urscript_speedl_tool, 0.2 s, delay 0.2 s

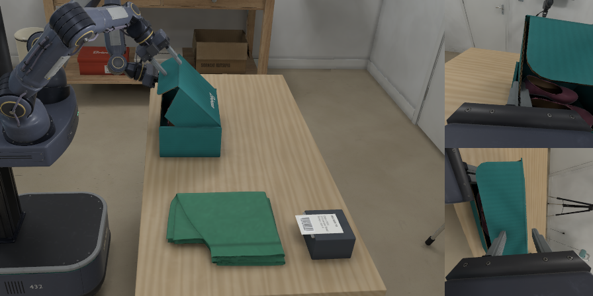R -144 652 1521, 62 78 5, 78 -63 6, 55. L -144 776 1654, 94 33 10, 11 -3 -99, 2. Base. Camera 926, 3 54 84, 100 -5 0

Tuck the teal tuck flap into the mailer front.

speedl(in_tool([-0.001, 0.063, 0.093, 0.00, 0.00, 0.00]), a=5) # right
rq_move(125) # right
speedl(in_tool([0.000, 0.000, 0.000, 0.00, 0.00, 0.00]), a=5) # left
rq_move(255) # left
set_base([0.000, 0.000, 0.00])
